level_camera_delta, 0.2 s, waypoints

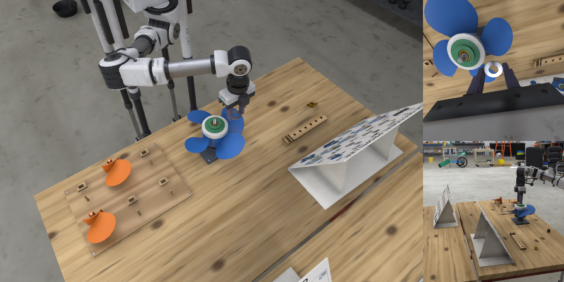R 74 761 646, 1 100 0, 83 -1 56, 39. Base. Camera 952, -1 82 57, 100 1 0

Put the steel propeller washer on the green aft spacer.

R450489497500500501461 B500500500
